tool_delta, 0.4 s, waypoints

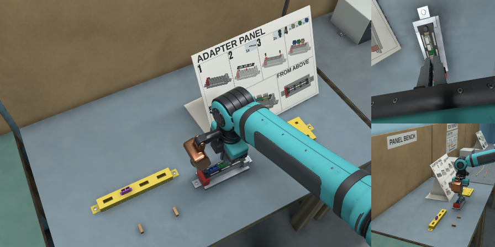R 109 883 501, 0 100 0, 45 0 -89, 5. Camera 965, 0 82 57, 100 0 0

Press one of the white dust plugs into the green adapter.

R499499505500500500495
